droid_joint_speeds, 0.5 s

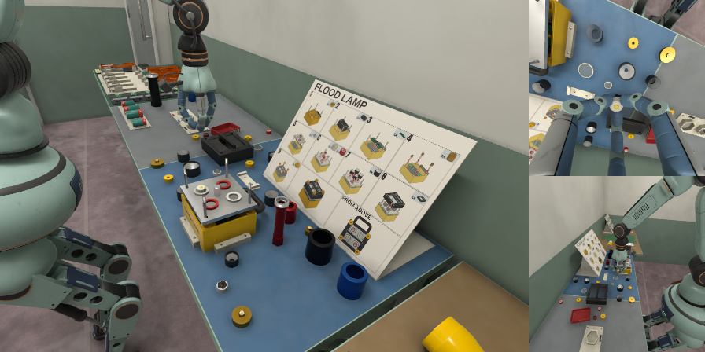R joints 19 10 119 5 42 -103, 365 -127 158, 0 1 -100, 18 98 1, 15, tips 0 -15 146, 12 7 146, -14 8 146. Torso joints 255. Base. Camera 124 -820 459, 46 71 -53, 85 -52 5

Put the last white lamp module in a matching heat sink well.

[0.58, 0.22, -0.37, 0.09, 0.20, 0.17, 1.00, 0.000, 0.000, 0.000, 0.000, 0.000, 0.000, 0.000, 0.000, 0.000, 0.000, 0.000, 0.000, 0.000]
